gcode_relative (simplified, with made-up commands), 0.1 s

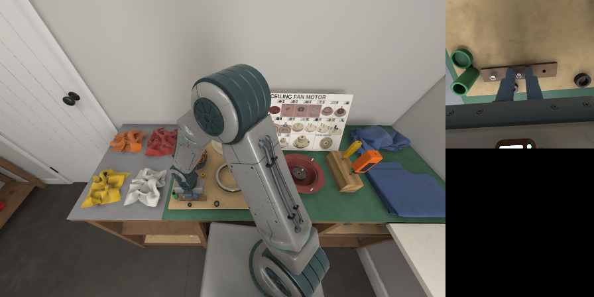R 282 318 33, 0 0 -100, 9 -100 0, 16. Base. Camera 0 158 717, 64 7 -77, 10 -99 0

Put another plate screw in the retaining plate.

G91 G1 X0.0 Y0.0 Z0.0 A0.0 B0.0 C0.0 S13.0
